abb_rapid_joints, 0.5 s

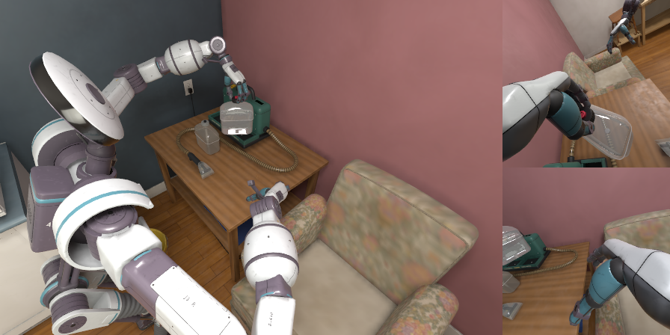R joints 106 81 -91 133 51 -31 94, 611 -193 984, 8 71 -70, 99 -12 -1, 119, tips 22 -14 152, 30 130 153, 6 131 154. L joints 123 51 -79 78 117 -80 -45, 805 277 1148, -2 -1 -100, -27 96 0, 35, tips 20 -29 153, 31 -82 154, 6 -87 154. Torso joints 421. Base. Camera 119 -726 1797, 45 57 -68, 79 -62 0
T_ROB_R: MoveAbsJ [105.8,80.7,-90.5,133.2,51.4,-30.6,94.0], vmax, fine, tool0;
T_ROB_R: g_MoveTo 119.0;
T_ROB_R: Set_thumb [21.8,-13.8,151.9];
T_ROB_R: Set_index [29.8,130.1,153.3];
T_ROB_R: Set_middle [6.2,130.8,154.1];
T_ROB_L: MoveAbsJ [123.4,50.9,-78.9,78.0,117.3,-79.9,-45.3], vmax, fine, tool0;
T_ROB_L: g_MoveTo 35.5;
T_ROB_L: Set_thumb [20.3,-28.8,153.0];
T_ROB_L: Set_index [30.9,-82.2,153.9];
T_ROB_L: Set_middle [6.4,-87.1,154.5];
Set_torso [420.6];
Set_base [0.0,0.0,0.0];

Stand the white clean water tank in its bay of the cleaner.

T_ROB_R: MoveAbsJ [103.7,80.8,-88.5,133.3,51.4,-30.7,93.6], vmax, fine, tool0;
T_ROB_R: Set_thumb [21.4,-13.3,151.9];
T_ROB_R: Set_middle [6.2,131.5,154.0];
T_ROB_L: MoveAbsJ [125.6,56.2,-81.4,73.9,107.7,-72.8,-28.8], vmax, fine, tool0;
T_ROB_L: g_MoveTo 20.2;
T_ROB_L: Set_thumb [25.4,-64.0,141.9];
T_ROB_L: Set_index [28.9,-62.2,146.9];
T_ROB_L: Set_middle [7.4,-72.4,149.6];
Set_torso [421.4];
Set_base [0.0,-0.2,0.0];
